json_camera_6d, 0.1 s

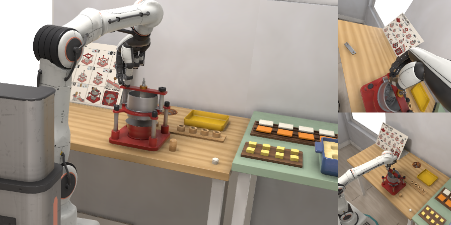R -159 -118 1595, -8 95 29, -38 -30 88, 16, tips 21 47 177, 34 84 178, 8 85 177, -14 58 82, -30 58 74. Base. Camera 596, 8 -95 -30
{"arm": {"position": [-0.159, -0.118, 1.595], "rotation": [-0.923, 0.044, -0.382, -0.377, -0.298, 0.877], "gripper": 0.016, "thumb": [0.021, 0.047, 0.177], "index": [0.034, 0.084, 0.178], "middle": [0.008, 0.085, 0.177], "ring": [-0.014, 0.058, 0.082], "little": [-0.030, 0.058, 0.074]}, "base": [0.000, 0.000, 0.000]}

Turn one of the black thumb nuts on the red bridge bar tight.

{"arm": {"position": [-0.160, -0.118, 1.594], "rotation": [-0.964, 0.003, -0.264, -0.253, -0.301, 0.920], "gripper": 0.002, "thumb": [0.024, 0.072, 0.169], "index": [0.032, 0.072, 0.173], "middle": [0.008, 0.075, 0.173], "ring": [-0.015, 0.059, 0.080], "little": [-0.030, 0.059, 0.072]}, "base": [0.000, 0.000, 0.000]}
